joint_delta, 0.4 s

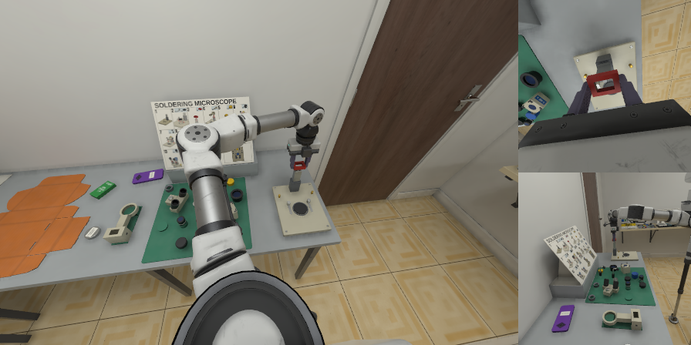R joints -19 101 94 89 79 86 -69, 746 -242 184, 1 0 -100, 0 -100 0, 49. Torso joints 628. Base. Camera 250 -10 671, 69 -9 -72, -13 -99 0

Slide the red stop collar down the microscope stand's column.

R501486515503514485497490 B500500500
